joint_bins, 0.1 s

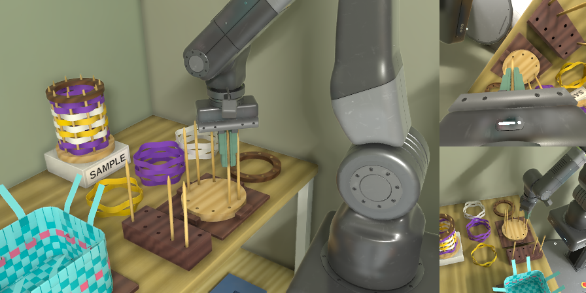R joints 0 16 118 0 46 55, 356 -66 137, 0 0 -100, 82 57 0, 5. Torso joints 462. Camera -23 680 613, 41 -78 -47, -89 -45 -4

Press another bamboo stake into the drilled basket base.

128 128 128 128 128 128 0 128
